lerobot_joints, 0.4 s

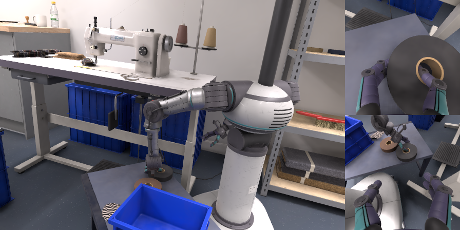R joints 64 41 70 118 -135 -19 104, 234 12 172, 7 77 -63, 99 -14 -6, 67, tips 0 -40 96, 8 39 97, -8 39 97. L joints 68 33 11 80 128 -48 -99, 296 265 16, 61 -27 -74, -41 -91 0, 34, tips 0 25 96, 8 -20 97, -8 -21 97. Torso joints 16. Camera -613 676 673, 83 -45 -34, -44 -89 9
{"right_j1.pos": 63.9, "right_j2.pos": 40.6, "right_j3.pos": 70.3, "right_j4.pos": 118.1, "right_j5.pos": -135.0, "right_j6.pos": -19.0, "right_j7.pos": 103.8, "right_grip.pos": 80, "right_thumb_x.pos": 0.0, "right_thumb_y.pos": -39.7, "right_thumb_z.pos": 96.0, "right_index_x.pos": 7.6, "right_index_y.pos": 38.5, "right_index_z.pos": 96.7, "right_middle_x.pos": -7.6, "right_middle_y.pos": 38.5, "right_middle_z.pos": 96.7, "left_j1.pos": 67.6, "left_j2.pos": 32.8, "left_j3.pos": 11.0, "left_j4.pos": 79.5, "left_j5.pos": 127.6, "left_j6.pos": -48.1, "left_j7.pos": -98.5, "left_grip.pos": 41, "left_thumb_x.pos": 0.0, "left_thumb_y.pos": 25.2, "left_thumb_z.pos": 96.0, "left_index_x.pos": 7.6, "left_index_y.pos": -20.5, "left_index_z.pos": 96.9, "left_middle_x.pos": -7.6, "left_middle_y.pos": -20.6, "left_middle_z.pos": 97.0, "t1.pos": 15.5}

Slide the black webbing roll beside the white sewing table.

{"right_j1.pos": 47.4, "right_j2.pos": 22.9, "right_j3.pos": 78.6, "right_j4.pos": 103.6, "right_j5.pos": -149.6, "right_j6.pos": -32.1, "right_j7.pos": 109.2, "right_grip.pos": 80, "right_thumb_x.pos": 0.0, "right_thumb_y.pos": -39.7, "right_thumb_z.pos": 96.0, "right_index_x.pos": 7.6, "right_index_y.pos": 38.3, "right_index_z.pos": 96.2, "right_middle_x.pos": -7.6, "right_middle_y.pos": 38.3, "right_middle_z.pos": 96.2, "left_j1.pos": 66.9, "left_j2.pos": 32.1, "left_j3.pos": 9.4, "left_j4.pos": 85.7, "left_j5.pos": 126.2, "left_j6.pos": -52.8, "left_j7.pos": -105.5, "left_grip.pos": 24, "left_thumb_x.pos": 0.0, "left_thumb_y.pos": 23.5, "left_thumb_z.pos": 96.1, "left_index_x.pos": 7.6, "left_index_y.pos": -18.3, "left_index_z.pos": 96.9, "left_middle_x.pos": -7.6, "left_middle_y.pos": -18.4, "left_middle_z.pos": 97.1, "t1.pos": 15.5}
